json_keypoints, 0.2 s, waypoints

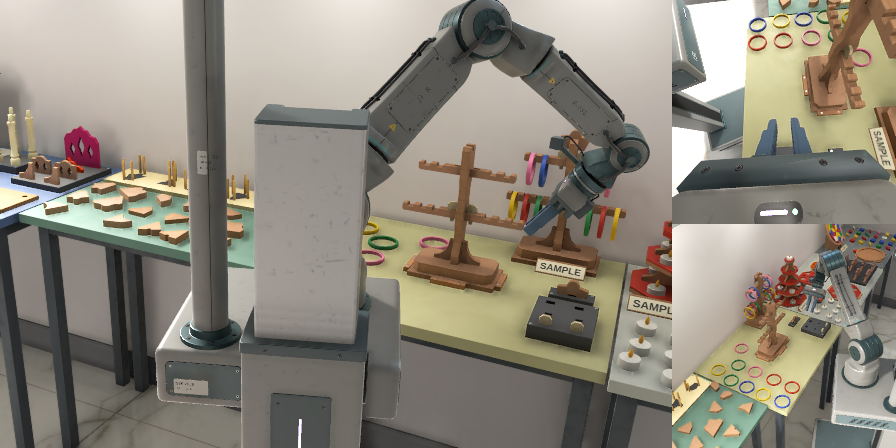R 328 -381 196, 20 59 -78, 95 -33 0, 19. Base. Camera -1018 -86 692, 93 6 -36, 8 -100 4
{"arm": {"points": [304.3, -451.8, 290.4, 309.9, -374.8, 196.4, 346.7, -387.5, 196.3]}, "base": [0.0, 0.0, 0.000]}

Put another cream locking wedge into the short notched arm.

{"arm": {"points": [270.3, -464.9, 254.6, 274.2, -392.0, 157.4, 311.1, -404.8, 157.1]}}
